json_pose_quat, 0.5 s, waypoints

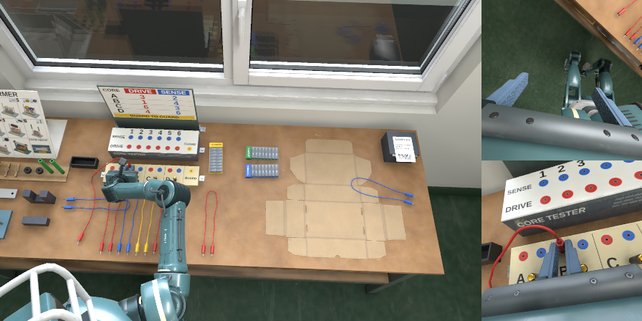R 644 -180 809, 69 -27 -67, -37 -93 0, 13. L 225 271 1116, 0 0 -100, 0 -100 0, 110. Base. Camera -117 -360 2196, 42 -16 -89, -34 -94 1
{"right": {"position": [0.644, -0.180, 0.809], "rotation": [0.076, 0.897, -0.172, 0.400], "gripper": 0.013}, "left": {"position": [0.225, 0.271, 1.116], "rotation": [0.000, 1.000, 0.000, 0.001], "gripper": 0.110}, "base": [0.000, 0.000, 0.000]}

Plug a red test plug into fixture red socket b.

{"right": {"position": [0.640, -0.180, 0.787], "rotation": [0.073, 0.905, -0.171, 0.383], "gripper": 0.000}, "left": {"position": [0.225, 0.270, 1.117]}}
